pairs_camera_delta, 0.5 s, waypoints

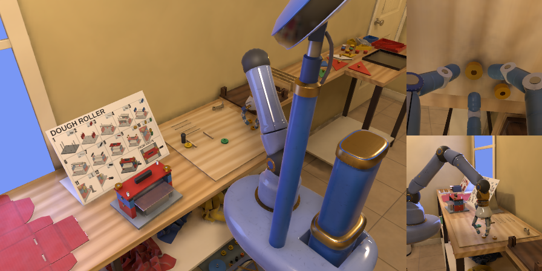R 242 -61 1571, 1 81 58, -31 -55 77, 40, tips 0 -28 147, 24 14 146, -24 14 147. Base. Camera 909, -1 -82 -58

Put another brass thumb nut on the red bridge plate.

position x=-1 y=+18 z=+12 rotation rx=-0.2 ry=+0.0 rz=+0.0 grip=+1 thumb thumb_x=+0 thumb_y=+1 thumb_z=+0 index index_x=+0 index_y=+0 index_z=+0 middle middle_x=+0 middle_y=+0 middle_z=+0 | base forward=+0 left=+0 turn_left=+0.0
